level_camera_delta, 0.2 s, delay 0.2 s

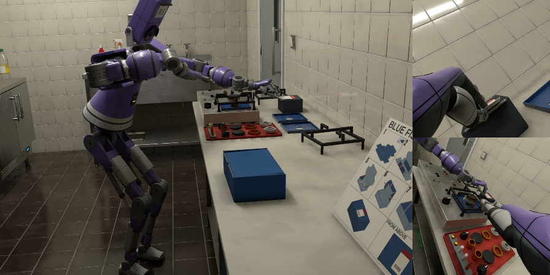R -70 358 1910, 9 97 20, 70 -21 68, 29, tips 55 104 74, 27 143 97, 5 153 102, -18 144 97. L 361 470 2381, 69 70 -19, -68 71 19, 0, tips 15 -40 123, 20 -53 126, 5 -52 123, -13 -48 121. Base. Camera 1420, -1 28 96, 100 4 0

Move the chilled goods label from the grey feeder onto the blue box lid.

R500500500500500500501t500500500i500499501 L506443501500500502500t501489496i500512495m500502500r500502500 B500500500
